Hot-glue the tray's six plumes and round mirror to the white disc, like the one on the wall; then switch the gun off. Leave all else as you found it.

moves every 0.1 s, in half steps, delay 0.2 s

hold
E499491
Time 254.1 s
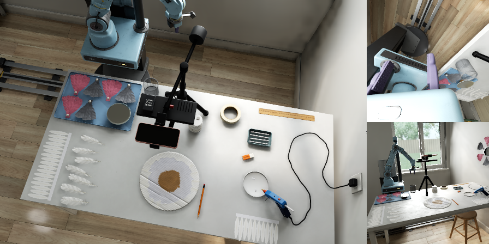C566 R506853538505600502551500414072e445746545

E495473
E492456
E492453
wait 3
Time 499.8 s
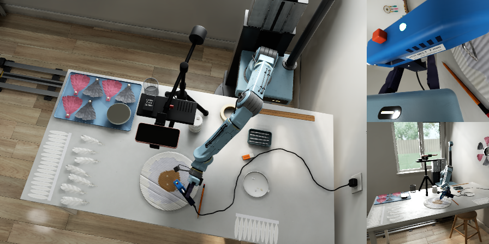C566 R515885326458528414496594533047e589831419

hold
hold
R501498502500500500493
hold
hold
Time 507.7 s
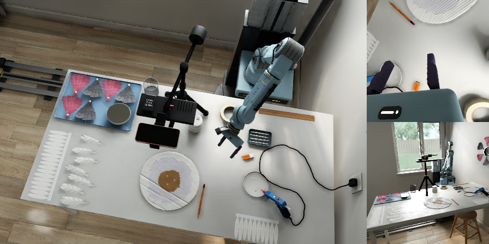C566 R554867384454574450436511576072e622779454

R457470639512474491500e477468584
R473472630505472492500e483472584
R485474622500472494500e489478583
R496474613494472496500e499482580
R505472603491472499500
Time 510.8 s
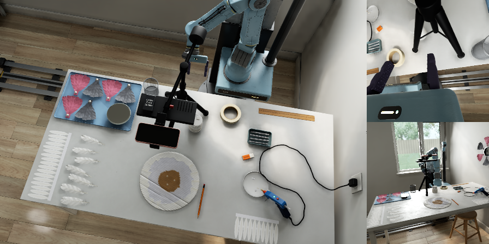C566 R518846468490564424402508520072e589766519

B501435500
B500432500
B500430499
B500429499
B500428500
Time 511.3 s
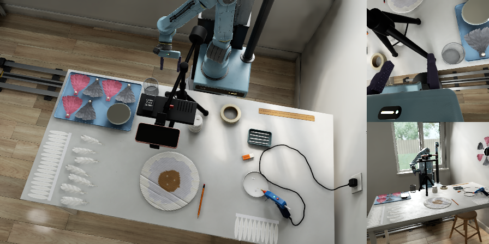C566 R484845475490564424402508520072e555766525

B501430500
B501430500
B500430500
B500431500
B501434499
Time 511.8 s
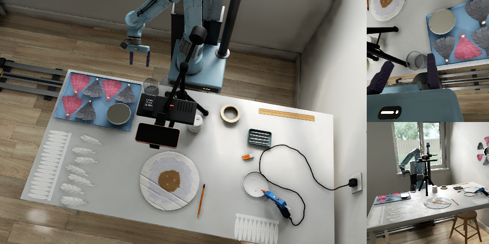C566 R446846482489564424402508520072e517766532

B501437499
B500441500
B500443500
B500447500
B500451500
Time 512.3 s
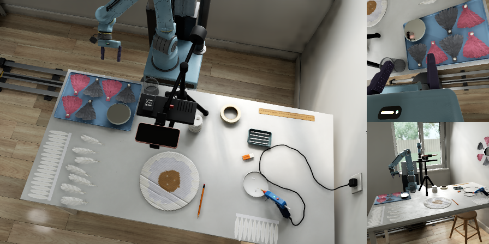C566 R411845489489564424402508520072e482766539

B501457500
B501461499
B500466499
B500472500
B500478500
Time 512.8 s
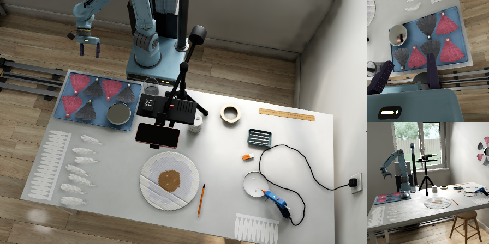C566 R386846494489564424402508520072e457766544

B500484500
B500491500
hold
hold
hold
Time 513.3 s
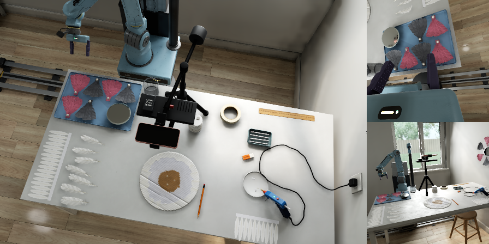C566 R375846496489564424402508520072e446766546

hold
hold
hold
R502504495501500497500
R505508485502498493500
R509514473502498489500
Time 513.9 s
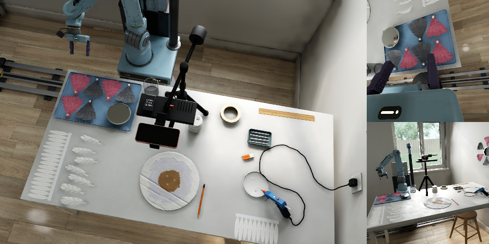C566 R375846496489564424402508521072e446766546

R512520465503498486500
R517526457505498481500
R521532449506498476500
R527540442508496471500
R531546441509498469500e464510435
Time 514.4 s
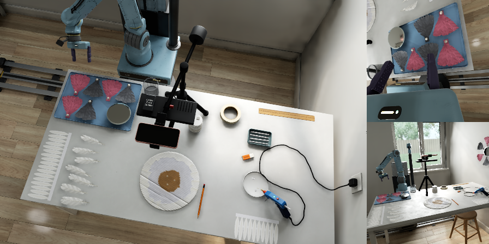C566 R378851487500567426404521519072e442766538

R537552440510498466500e459514434
R541558441511498463500e457520429
R546560441511498461500e458526426
R549562444513498461500e457530424
R551560450514500460500e459532428
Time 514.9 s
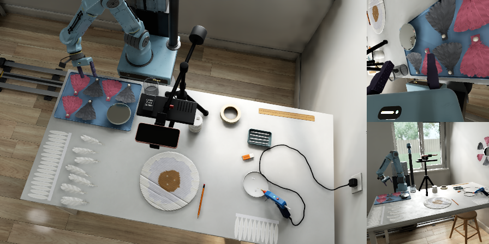C566 R388865471524570433415548520072e432769520

R552558456514500460500e459534434
R550554463513500463500
R548548468513502467500
R546544474512502470500
R541538478511500472500
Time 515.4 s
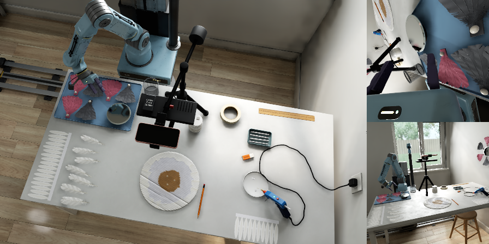C566 R402881458549565442437573529072e421778501

R532530483510500477500
R525522488508500482500
R517514493505500490500
R509508496502500495500
R504502499501500497500
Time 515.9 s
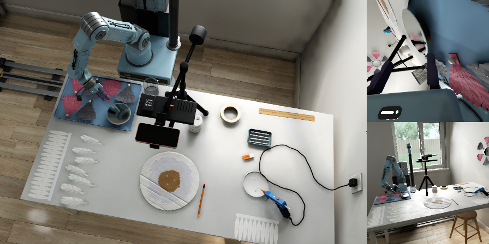C566 R411889453562558447454581536072e415786490

hold
hold
R513520489500502500481
R525538475500502500468
R533542468
R533534470
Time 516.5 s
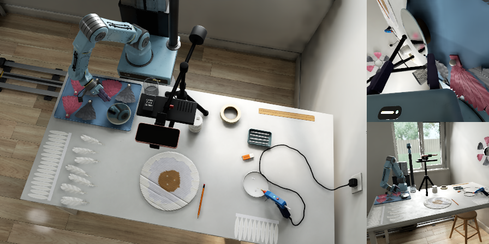C566 R412891452563557447456582537072e414788488

R530520473
R525508477500500500482
R515492488
R505482496498500501480
R500474500
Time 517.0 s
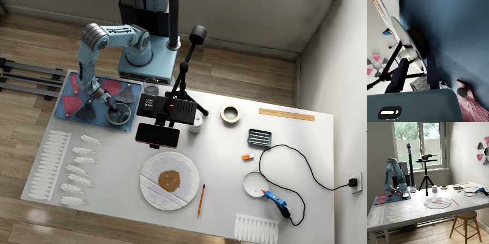C566 R421899444563557447456582537034e415793480

R501470497500500500491
R504464494
R508462493503500501493
R510464492501500502495
R512470491
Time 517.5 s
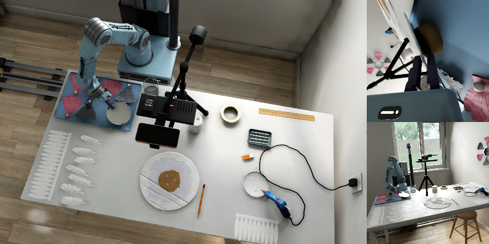C566 R422891443563557447456582536011e419788485

R508478493
R507486495
R505490496
R505492496
hold
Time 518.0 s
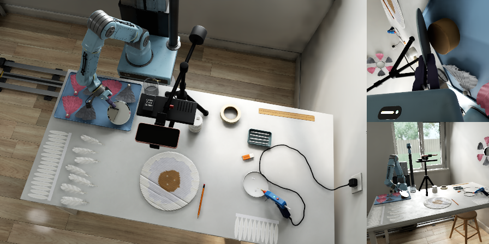C566 R424884441563557447456582536003e424783490

hold
hold
R500470500
R504442494
R524440473500502500500
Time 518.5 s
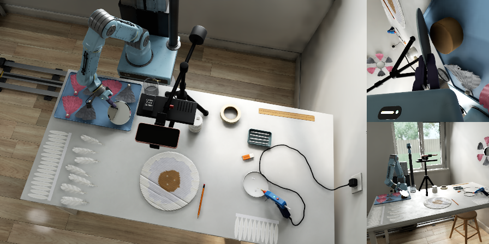C566 R425883440562558447456582537003e425782491

R543452445
R559468425500502500500
R564480417500504500500
R569486413500506500500
R569488413
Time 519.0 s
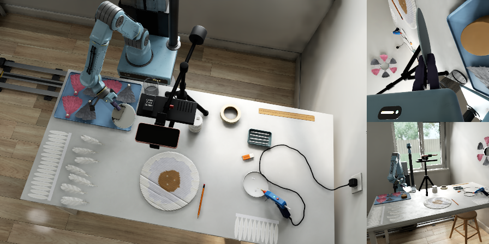C566 R435870427561558446456582538003e433777497

R569492413500504500500
R568496411500506500500
R571498412
R570504410498506501500
R567510414
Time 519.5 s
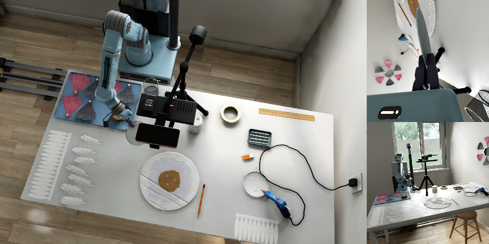C566 R454867403559558444458581540003e441780488

R567514414499504498500e536538445
R565518414499506498500
R569522413498506501500
R565526414498504501500
R565530414500504500500
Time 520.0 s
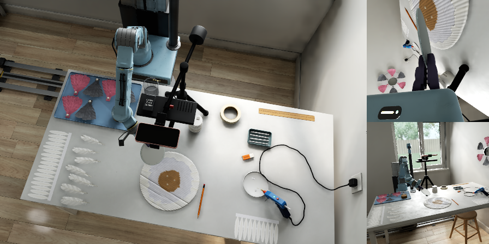C566 R473870380557558441460582542003e451789474

R562530418500506500500
R562526422
R547522439497504499500
R532516455
R515508477
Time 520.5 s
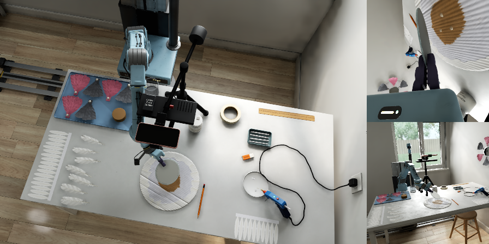C566 R490877358555558440461582543003e461805460

hold
R497498499
hold
R499504498
R497514497
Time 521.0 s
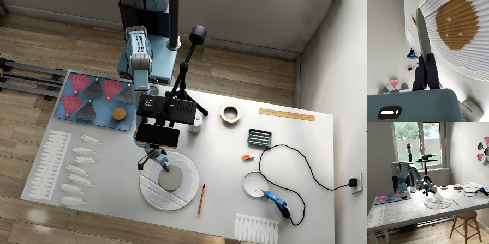C566 R493879353554557438462582543003e464810456

R496528495
R495532493
R496528495500500500503
R496520500
R497516503500500500509
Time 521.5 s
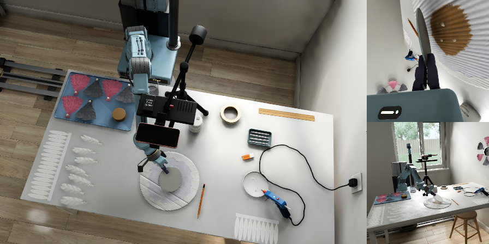C566 R492885352554557438462582543003e463814454

R494518507
R491522510500500500510
R489528511
R491530510500500500506
R493532509
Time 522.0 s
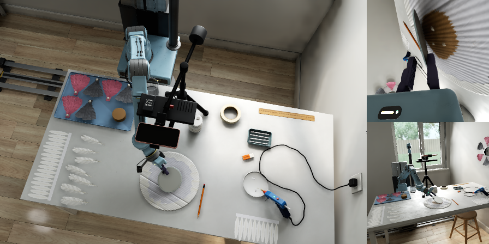C566 R491890354554557438462582543025e462815453

R495530509
R496524506
R495518504
R492510507
R488504513
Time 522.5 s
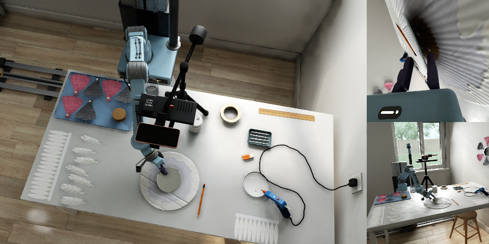C566 R489898356554557438462582543029e460818451

R485498517
R484498519
R484500519
R486500518
R488496513
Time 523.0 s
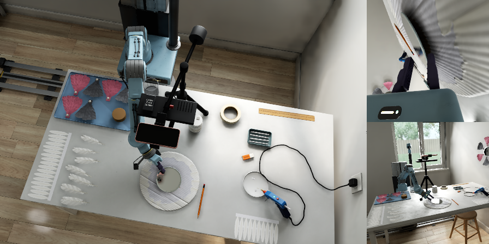C566 R485899360554557438462582543029e458816452

R492490507
R497478503
R503468497
R518478480
R534496461
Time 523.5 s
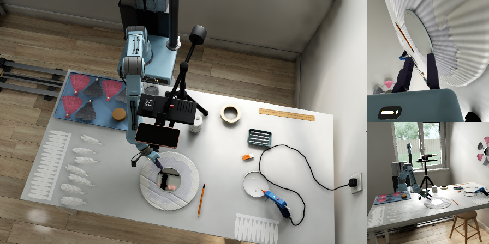C566 R483895362554557438462582543029e456812454

R548506447
R552506441
R546512448
R534520461
R518526480
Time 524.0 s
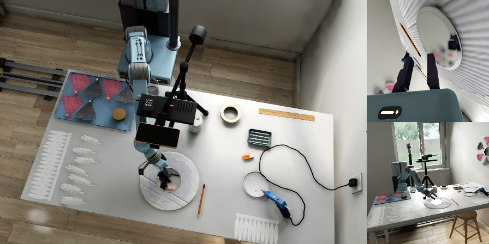C566 R494894350554558439462582543029e462819451

R506528493
R499516498
hold
hold
hold
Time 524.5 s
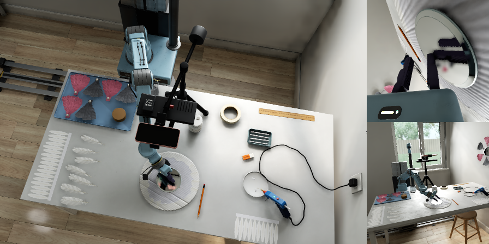C566 R497899346554557438462582543029e465827447

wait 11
R500504500
R498496501
R491476510
R480452521
R470438529499500503500
R462444534500500504497
R443460546498498511500
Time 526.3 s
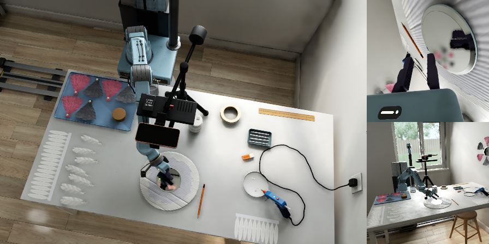C566 R495892349554557438462582543029e464822450

R423482556497496519500
R412494560495496521500
R412498560495496521500
R409500564496494523500
R411498563496494523500e483460534
